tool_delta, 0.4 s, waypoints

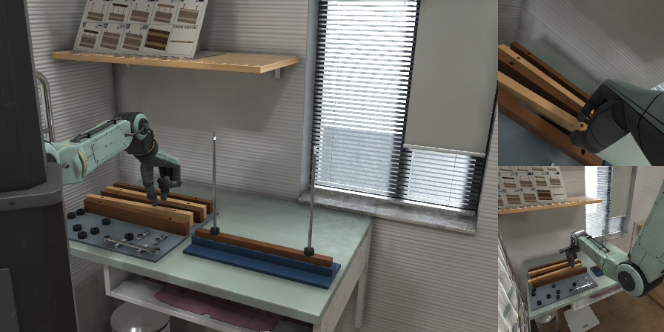R -243 509 1253, 1 100 0, 44 0 90, 9, tips 20 36 149, 21 77 150, 8 53 89, -14 48 80. Base. Camera 1342, 0 31 95, 100 -1 0

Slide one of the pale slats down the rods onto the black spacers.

R599522505500501494501t500500500i500501500m500499500r500500499 B500500500
